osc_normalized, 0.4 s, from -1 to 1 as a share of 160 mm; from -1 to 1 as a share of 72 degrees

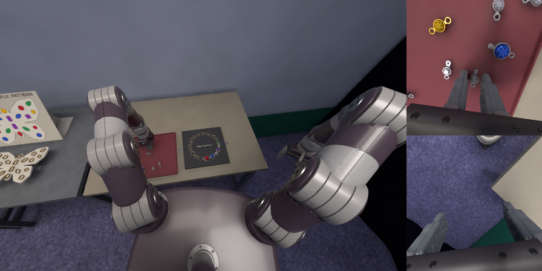R 327 -390 138, 0 0 -100, 43 91 0, 94. L 425 355 24, -1 -1 -100, 99 16 -1, 24. Base. Camera 13 5 794, 55 4 -83, 7 -100 0

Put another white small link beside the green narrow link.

[0.000, 0.000, 0.000, 0.000, 0.000, 0.000, -1.00, 0.000, 0.000, -0.024, 0.000, 0.000, 0.000, 0.49, 0.000, 0.000, 0.000]
